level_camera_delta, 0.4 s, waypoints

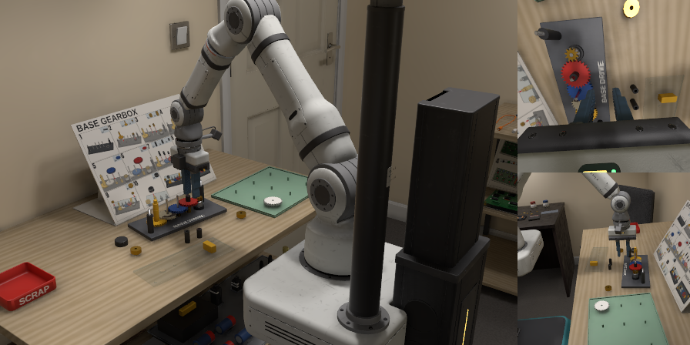R -184 650 1477, 1 100 0, 69 -1 -72, 27. Base. Camera 1511, 0 37 93, 100 0 0

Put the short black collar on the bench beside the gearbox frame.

R483499552500500500500 B500500500
